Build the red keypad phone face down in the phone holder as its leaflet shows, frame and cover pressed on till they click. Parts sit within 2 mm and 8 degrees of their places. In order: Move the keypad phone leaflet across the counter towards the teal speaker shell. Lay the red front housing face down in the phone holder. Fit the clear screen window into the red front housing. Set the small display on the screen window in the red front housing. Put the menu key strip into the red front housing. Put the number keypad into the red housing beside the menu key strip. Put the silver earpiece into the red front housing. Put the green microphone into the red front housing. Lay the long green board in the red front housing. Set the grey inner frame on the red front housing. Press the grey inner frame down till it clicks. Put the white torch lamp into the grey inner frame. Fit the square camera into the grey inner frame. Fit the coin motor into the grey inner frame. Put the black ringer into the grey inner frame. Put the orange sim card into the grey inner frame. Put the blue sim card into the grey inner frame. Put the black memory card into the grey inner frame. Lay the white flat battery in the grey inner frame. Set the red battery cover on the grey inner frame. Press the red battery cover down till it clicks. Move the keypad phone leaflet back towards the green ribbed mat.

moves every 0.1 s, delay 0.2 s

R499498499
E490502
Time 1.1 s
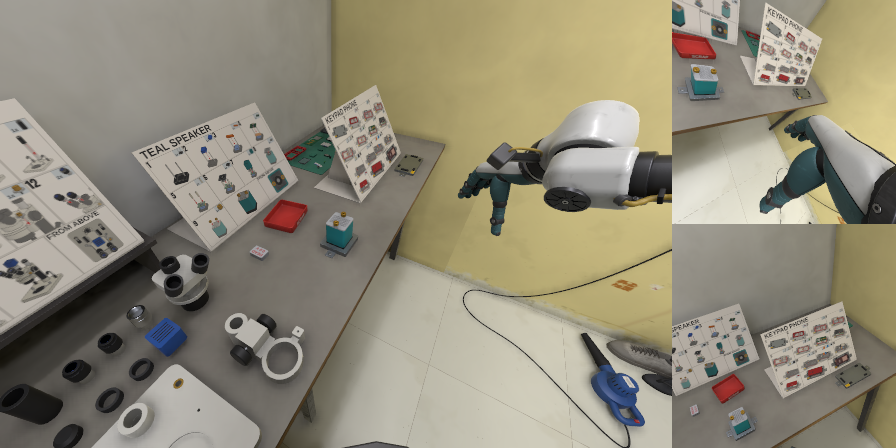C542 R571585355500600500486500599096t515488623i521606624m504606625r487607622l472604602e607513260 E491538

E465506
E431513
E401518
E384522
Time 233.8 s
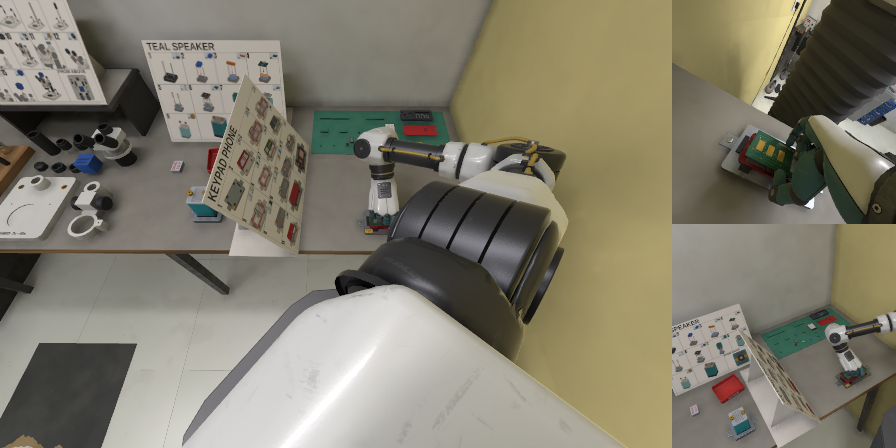C560 R536665348517598497496498400024t516520606i516574608m506544570r490540562l478539556e574587321 E450560

R499497501
R500504501
R500505500
R499503500
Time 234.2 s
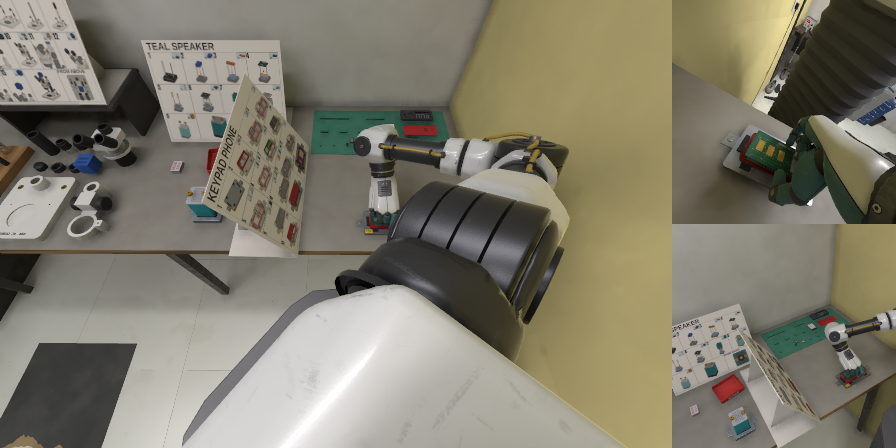C560 R536665348517598497496498400024t516520606i516574608m506544570r490540562l478539556e574587321 E450560

hold
hold
hold
hold
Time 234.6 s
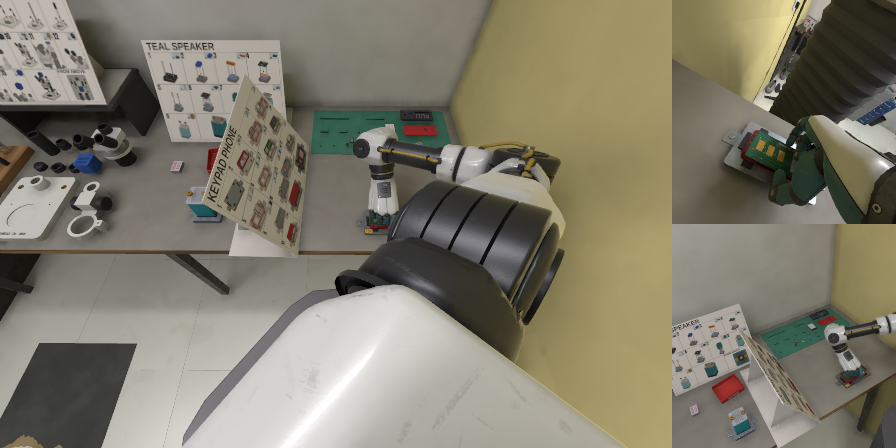C560 R536666349517598497496498400024t516520606i516574608m506544570r490540562l478539556e573589321 E450560

hold
hold
R501501498
R502503497501499499500
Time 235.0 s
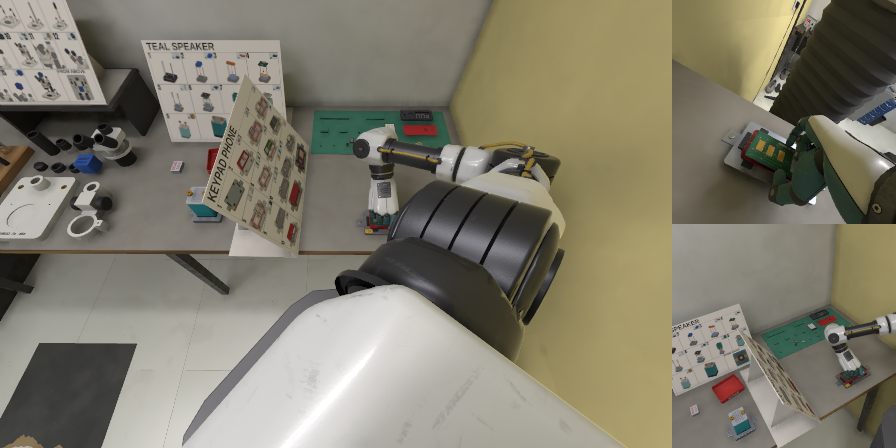C560 R536666349517598497496498400024t516520606i516574608m506544570r490540562l478539556e573589321 E450560

R501504497
R499502498
hold
hold
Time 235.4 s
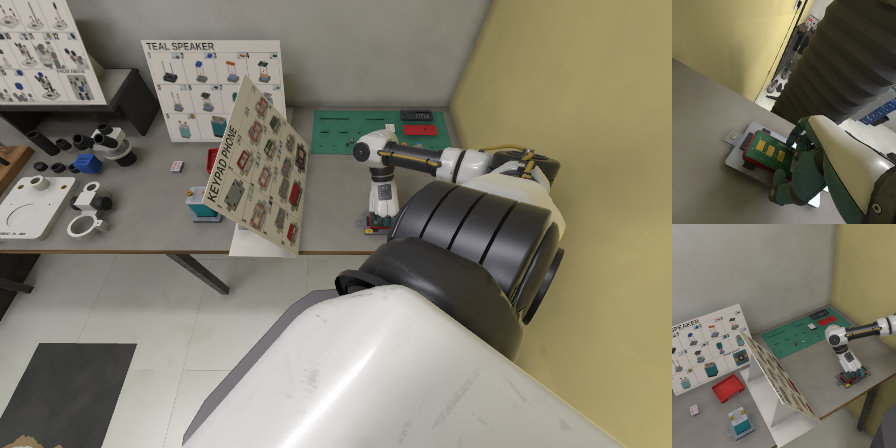C560 R537668348518598498497499400024t516520606i516574608m506544570r490540562l478539556e573590319 E450560

hold
hold
hold
hold
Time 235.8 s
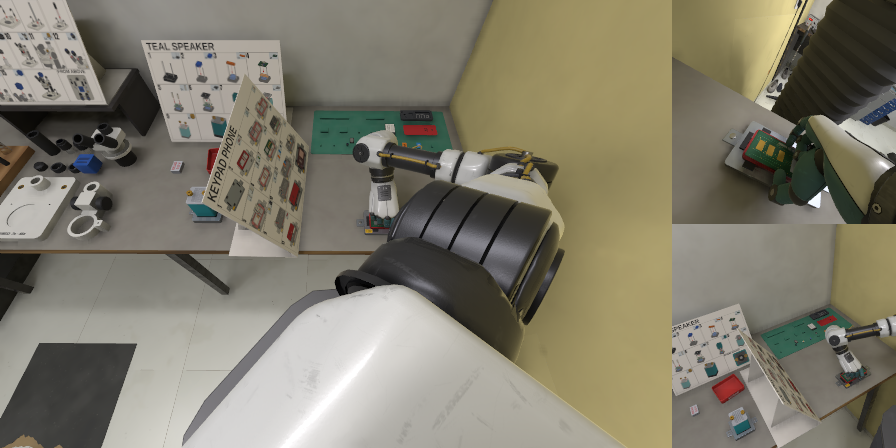C560 R537668348518598498497499400024t517520606i516574608m506544570r490540562l478539556e573590319 E450560

Ri500499499
Rt499499500i500501499m500500502r500500501l501500501
Rt499497501i500503500m500500503r500500502l500500502
R499499499t499496501i500504500m500500504l500499502
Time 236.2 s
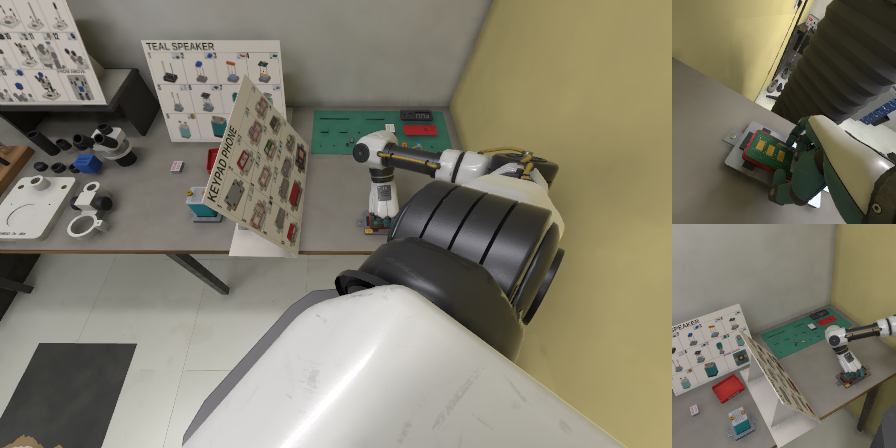C560 R537668348518598498497499400024t517520606i516574608m506544570r490540562l478539556e573590319 E450560

Rr500500502l500500502
Rt499496501i499503500r500500502
R500497500
R500492500t499496500
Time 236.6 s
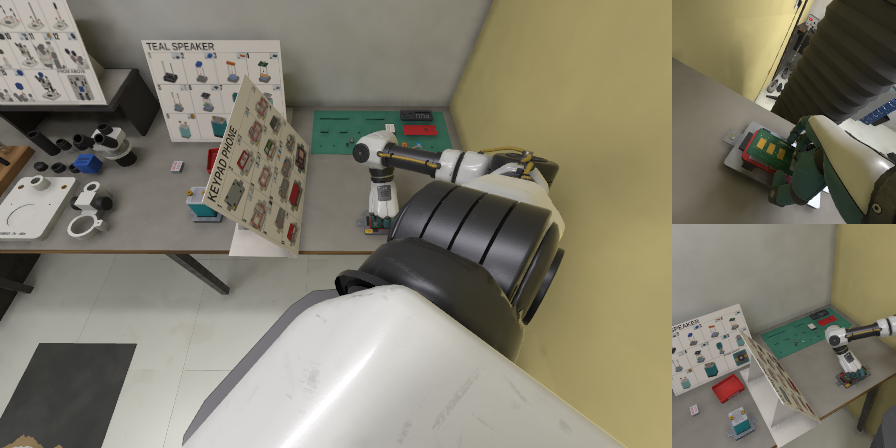C560 R537668348518598498497499400028t516518607i516578608m506543574r490540565l478539559e573590320 E450560

R499490500t500498500
Rt500501500i500499500
hold
R499498499
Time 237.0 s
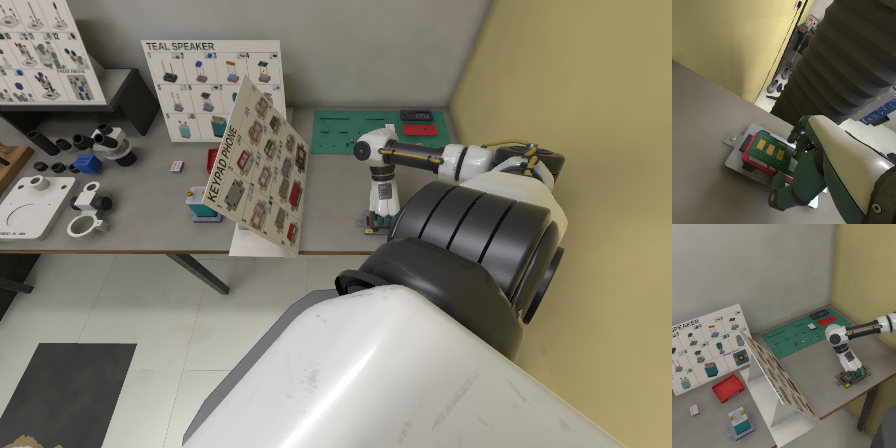C560 R537666348518598498497499400032t516514607i516579608m506543574r490540566l479539559e574586321 E450560

hold
hold
hold
hold
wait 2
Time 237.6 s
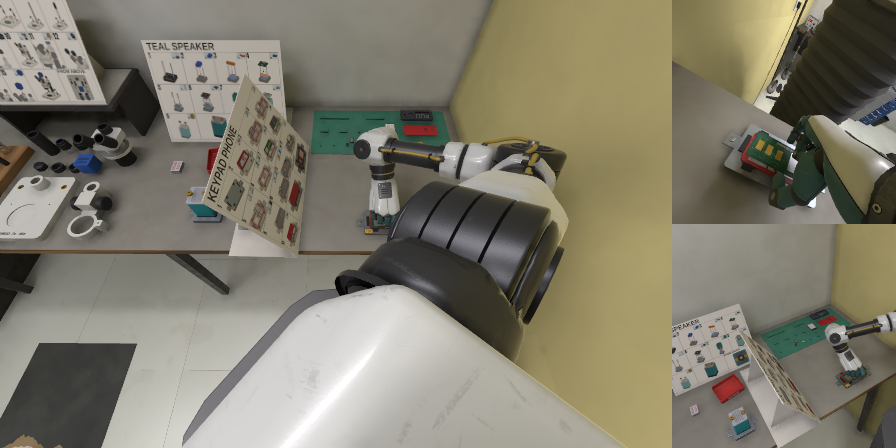C560 R537666348518598498497499400031t515516607i516578608m506543574r490540566l479539559e574586321 E450560

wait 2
R501495501t500495509i499509514
R502491504500499500500t500489515i499515518
R503488505t498486514
R503489504500499500500t502491508
R501492503t501496503
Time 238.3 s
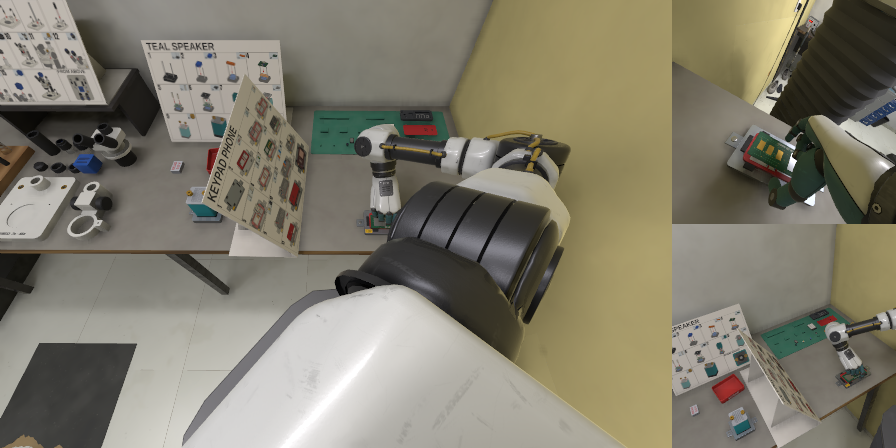C560 R538662350518598498498499400051t515503623i515594625m506543574r490540566l479539559e575582323 E450560

R500496501t500499501
Rt499499500
hold
hold
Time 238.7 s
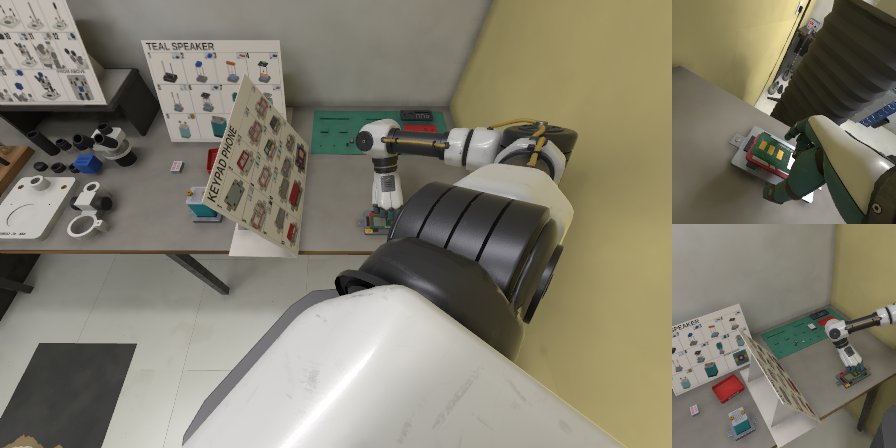C560 R539661350518598498498499400053t515501625i515593626m506543574r490540566l479539559e575580324 E450560

R499504500
R499508501
R499507501
R500502502500500500500
R499499502
